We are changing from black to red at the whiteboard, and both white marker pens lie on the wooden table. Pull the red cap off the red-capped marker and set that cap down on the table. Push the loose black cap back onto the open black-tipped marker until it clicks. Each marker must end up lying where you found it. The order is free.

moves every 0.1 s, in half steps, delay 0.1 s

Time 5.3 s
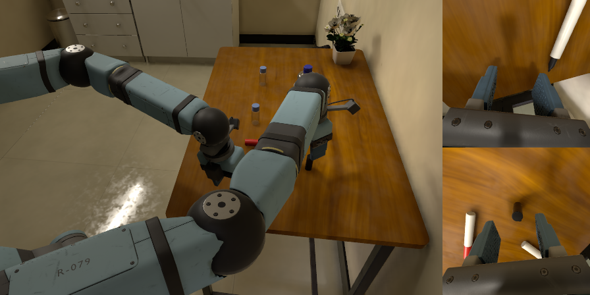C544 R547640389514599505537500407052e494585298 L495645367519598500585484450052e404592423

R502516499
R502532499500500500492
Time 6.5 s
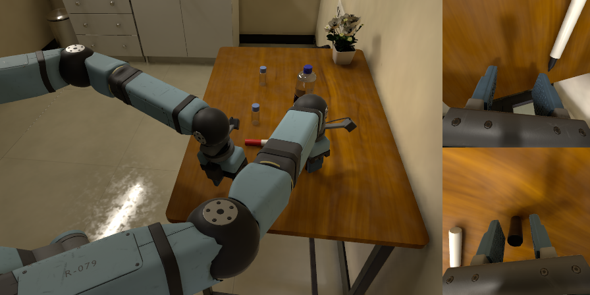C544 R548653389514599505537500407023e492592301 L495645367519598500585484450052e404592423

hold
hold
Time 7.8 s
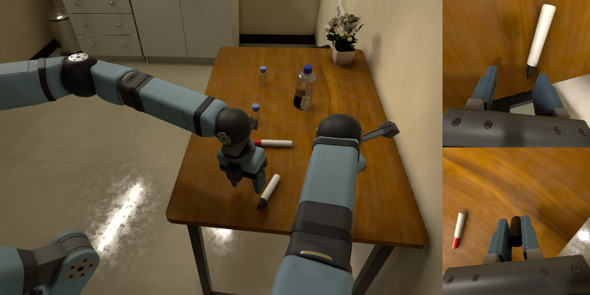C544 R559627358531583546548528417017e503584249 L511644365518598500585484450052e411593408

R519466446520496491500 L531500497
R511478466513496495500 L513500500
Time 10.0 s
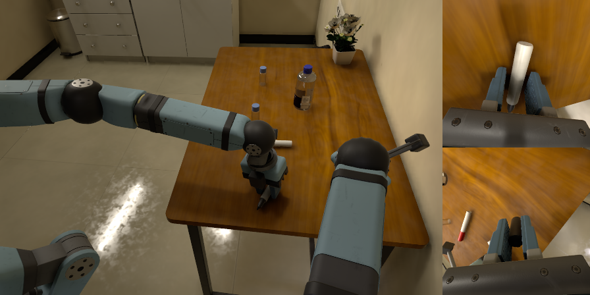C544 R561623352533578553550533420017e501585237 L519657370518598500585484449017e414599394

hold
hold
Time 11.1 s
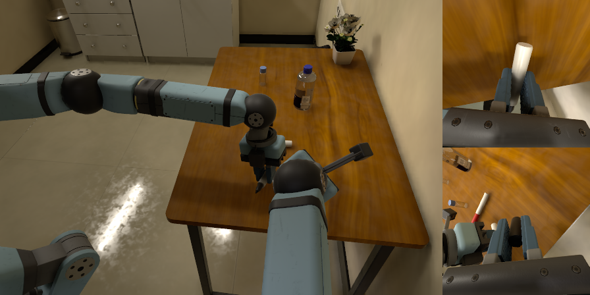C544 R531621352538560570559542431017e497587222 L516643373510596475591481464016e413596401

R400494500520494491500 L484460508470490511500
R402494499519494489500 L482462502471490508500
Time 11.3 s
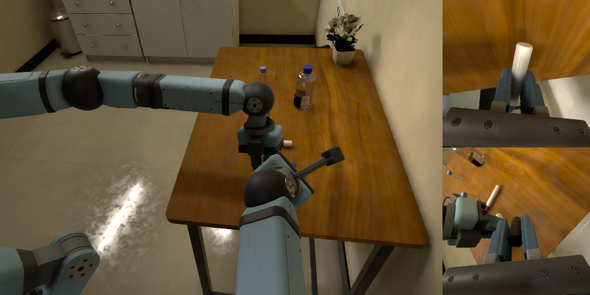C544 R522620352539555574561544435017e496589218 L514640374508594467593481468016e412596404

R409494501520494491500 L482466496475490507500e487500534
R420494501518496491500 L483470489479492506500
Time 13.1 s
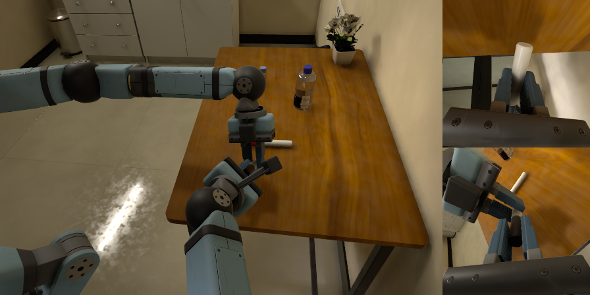C544 R505622357540541582567548444017e495599220 L509631369506588453596481478016e409596411

R505512513 L496490482
R505512513
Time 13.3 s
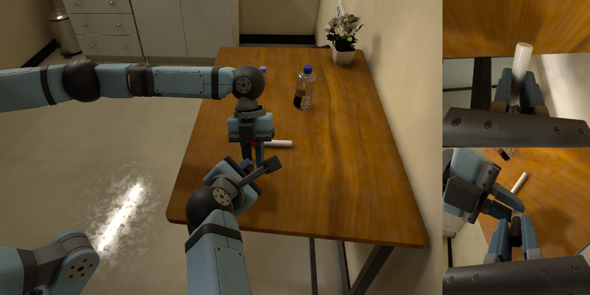C544 R505622358539541582567549444017e495599220 L509631369507588454596481478016e409596412

R503510509 L498490484
R501506504 L499492485
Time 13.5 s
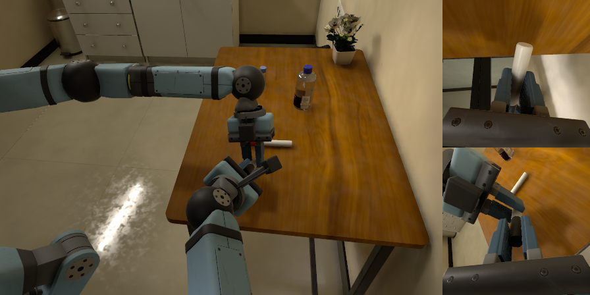C544 R505622358539541582567549444017e495599220 L509631369506588454596481478016e409596411

R500502500 L500494489
R499500498 L502496495
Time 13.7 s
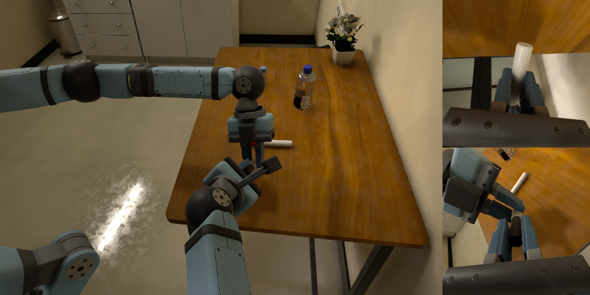C544 R505622357540541582567549444017e495599219 L509631368506588453596481477016e409597411

R497502499 L502498499
hold
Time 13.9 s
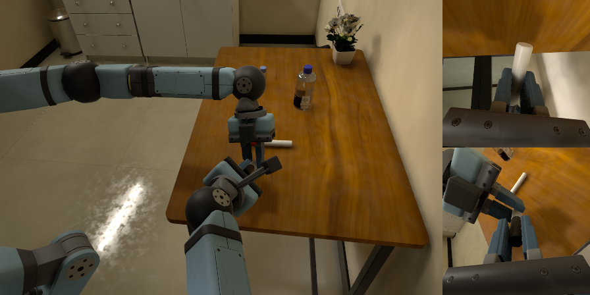C544 R505622357540541582567548443017e495599219 L509631368506588452595481477016e409597411

hold
hold
R500500500500500500500 L502498499
hold
hold
hold
R500500500
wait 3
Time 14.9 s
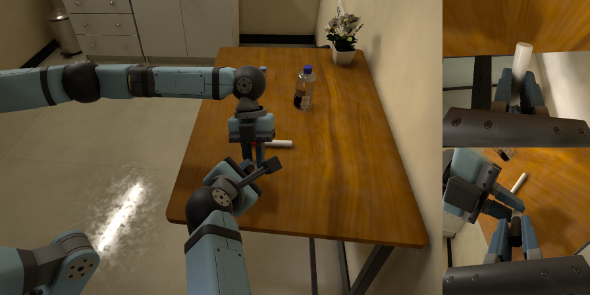C544 R506622357540541582567548443017e495599219 L509631368506588452595481477016e409596411

R500500500500500500535
hold
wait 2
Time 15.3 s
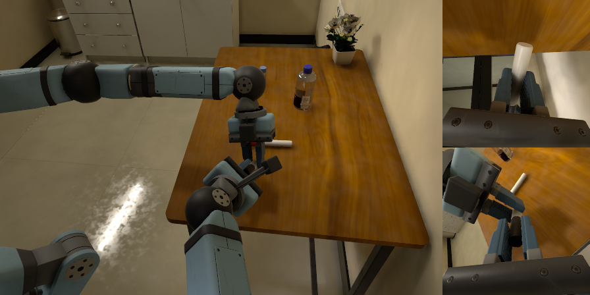C544 R506622357540541582567548443034e495599219 L509630368506588452596481477016e409596411

hold
hold
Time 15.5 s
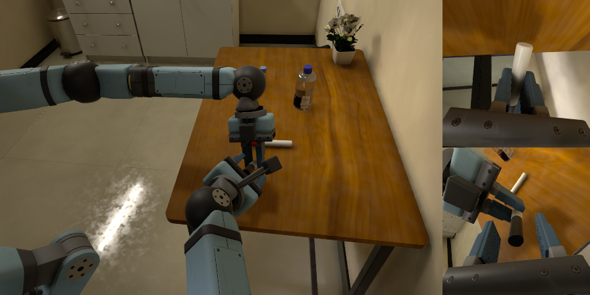C544 R505622357540541582567548443052e495599219 L510630368506588452596481477016e409596411

R497498499 L501500504
R490494489500498500500 L505502513
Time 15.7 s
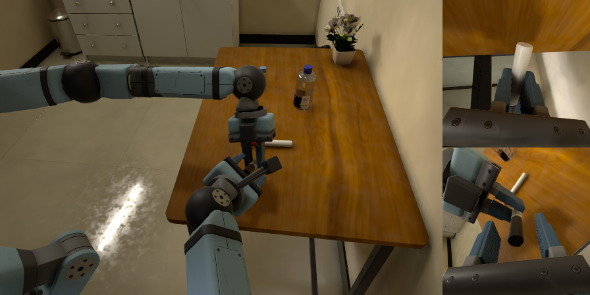C544 R505622357540541582567548443052e495599219 L510630368506588452596481477016e409596411

R482486473 L509504524504500499500
R469474454 L518512532509504497500
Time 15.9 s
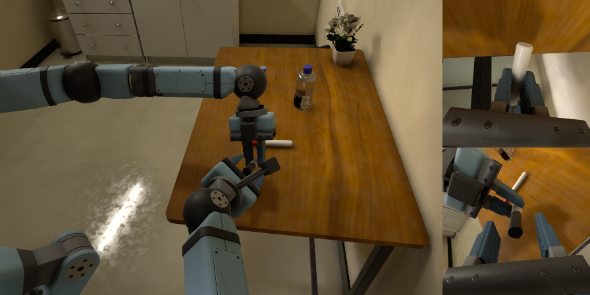C544 R503620353539541582567548444052e494598216 L511631372506589454595481477016e409596410

R461466444 L523524530518508496500
R465470451 L522538515527510492500
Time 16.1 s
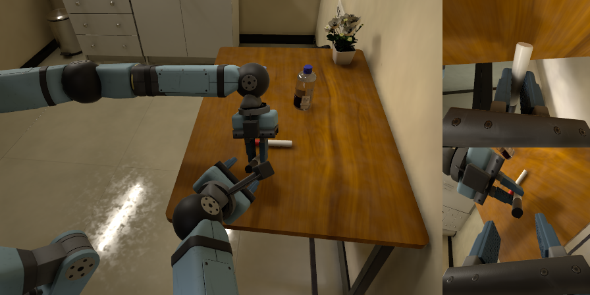C544 R498616346539541582567548444052e492596210 L514634374506592460594481472016e411595406

R476480464 L521548499533512490500
R490490483 L519554489535512490500
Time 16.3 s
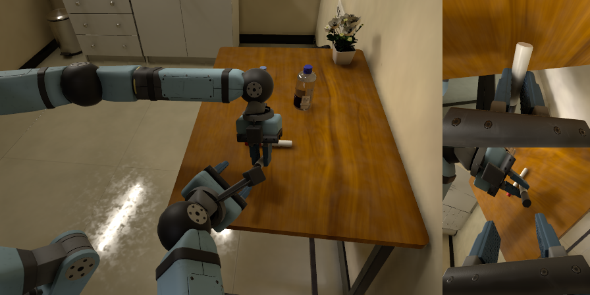C544 R496614343539541582567548444052e490594206 L516640374508596472592482465016e412594402

R496496495 L517556483534512488500
L513556483533512486500
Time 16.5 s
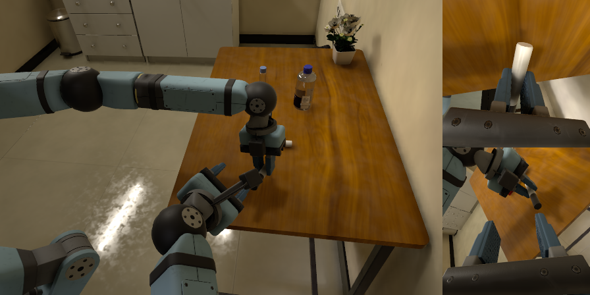C544 R496614343539541582567548444052e489594205 L517645373511598481590482460016e414596398

L510554486529512487500
L507546491524510491500
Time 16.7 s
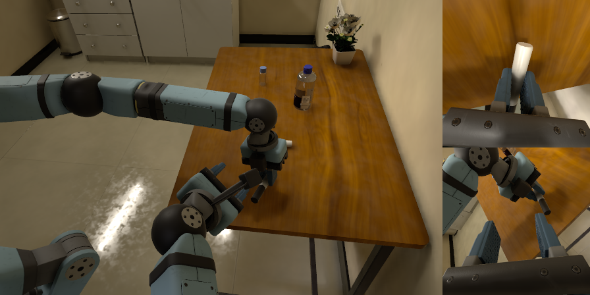C544 R496614343539541582567548444052e489594205 L519652371516599494586483453016e414598396

L506536494519506493500e501508485
L503524497511504494500e499502498
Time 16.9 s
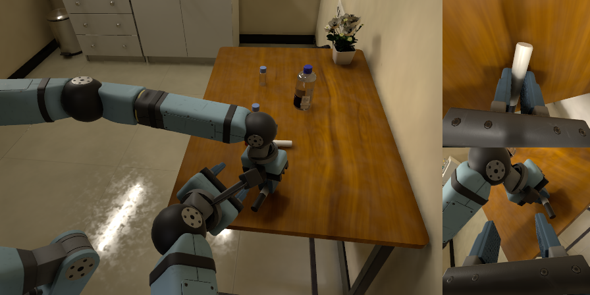C544 R496614343539541582567548444052e489594205 L519655370518598499585484450016e414599394

L500512500
hold
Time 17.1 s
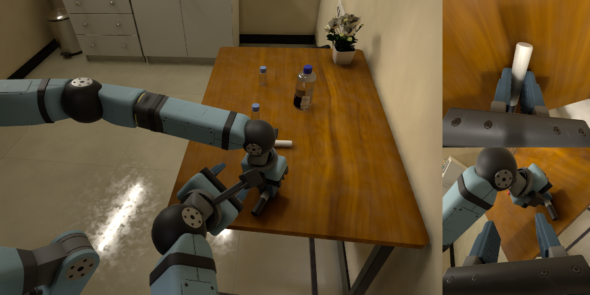C544 R496614343539541582567548444052e489594205 L519656370519598500585484449016e414599394

hold
L500502500500500500514
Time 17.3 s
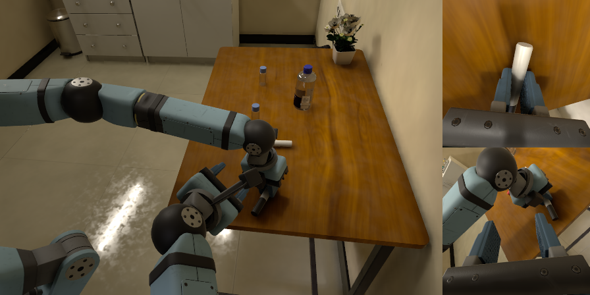C544 R496614343539541582567548444052e489594205 L519656370519598500585484449016e414599394

hold
L500502500
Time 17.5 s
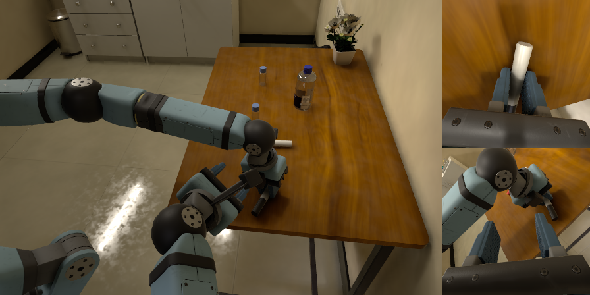C544 R496614343539541582567548444052e489594205 L519657370519598500585484449031e414599394

hold
L500498500
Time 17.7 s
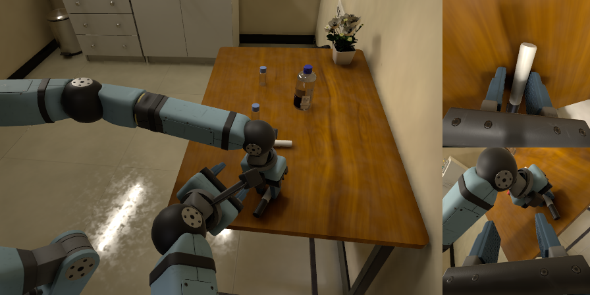C544 R496614343539541582567548444052e489594205 L519657370519598500585484449030e414599394

L500488500
L497474503496498501500
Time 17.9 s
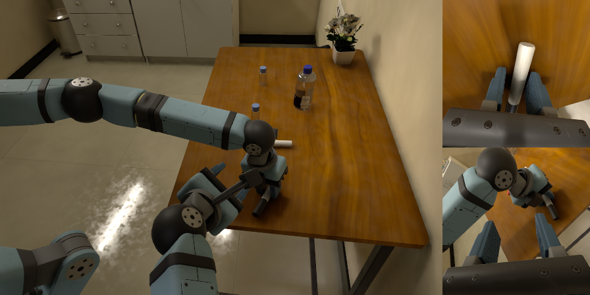C544 R496614343539541582567548444052e489594205 L519656370519598500585484449030e414598394

L491458512490492501500
L484448521483486500506
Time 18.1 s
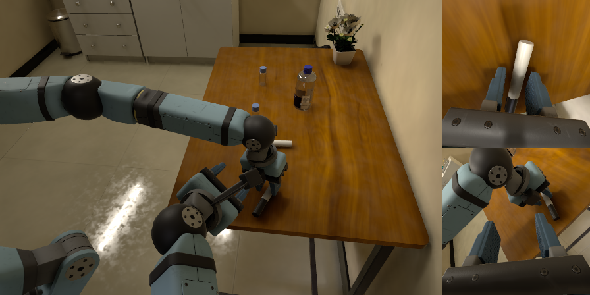C544 R496614343539541582567548444052e489594205 L518651371518598497586483452030e413597398

L473448533474482499500
R501502502498500501500 L466454542470480500500
